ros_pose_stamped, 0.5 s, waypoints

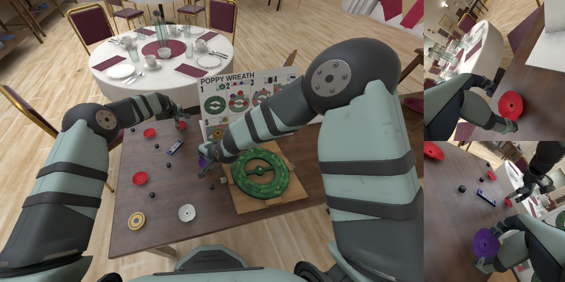R 465 3 56, 0 1 -100, 87 49 1, 49, tips 13 5 104, 20 67 105, 5 67 105, -8 35 49. L 703 125 42, 1 0 -100, -99 12 -1, 66, tips 13 0 105, 20 -79 105, 5 -79 105, -8 -34 55. Base. Camera 131 -2 604, 62 -3 -79, -5 -100 0
right_pose: {position: {x: 0.4646, y: 0.0034, z: 0.0564}, orientation: {x: -0.505, y: -0.863, z: -0.005, w: 0.001}}
right_gripper: {position: 0.0492}
right_thumb: {thumb_x: 0.0131, thumb_y: 0.0054, thumb_z: 0.1044}
right_index: {index_x: 0.0198, index_y: 0.0675, index_z: 0.1050}
right_middle: {middle_x: 0.0051, middle_y: 0.0668, middle_z: 0.1051}
right_ring: {ring_x: -0.0084, ring_y: 0.0348, ring_z: 0.0487}
left_pose: {position: {x: 0.7026, y: 0.1250, z: 0.0421}, orientation: {x: -0.662, y: 0.750, z: -0.003, w: 0.002}}
left_gripper: {position: 0.0664}
left_thumb: {thumb_x: 0.0128, thumb_y: 0.0004, thumb_z: 0.1050}
left_index: {index_x: 0.0195, index_y: -0.0786, index_z: 0.1054}
left_middle: {middle_x: 0.0053, middle_y: -0.0787, middle_z: 0.1052}
left_ring: {ring_x: -0.0083, ring_y: -0.0335, ring_z: 0.0554}
base: {forward: 0.0000, left: 0.0000, turn_left: 0.000}

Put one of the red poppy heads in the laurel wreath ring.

right_pose: {position: {x: 0.4656, y: -0.0987, z: 0.0750}, orientation: {x: -0.547, y: -0.837, z: -0.006, w: 0.002}}
right_gripper: {position: 0.0344}
right_thumb: {thumb_x: 0.0136, thumb_y: 0.0135, thumb_z: 0.1044}
right_index: {index_x: 0.0193, index_y: 0.0629, index_z: 0.1046}
right_middle: {middle_x: 0.0051, middle_y: 0.0635, middle_z: 0.1050}
right_ring: {ring_x: -0.0083, ring_y: 0.0348, ring_z: 0.0486}
left_pose: {position: {x: 0.7027, y: 0.1242, z: 0.0421}, orientation: {x: -0.662, y: 0.750, z: -0.003, w: 0.002}}
left_gripper: {position: 0.0668}
left_thumb: {thumb_x: 0.0128, thumb_y: 0.0010, thumb_z: 0.1049}
left_index: {index_x: 0.0195, index_y: -0.0789, index_z: 0.1053}
left_middle: {middle_x: 0.0053, middle_y: -0.0781, middle_z: 0.1052}
left_ring: {ring_x: -0.0083, ring_y: -0.0334, ring_z: 0.0555}
base: {forward: -0.0002, left: 0.0002, turn_left: 0.000}
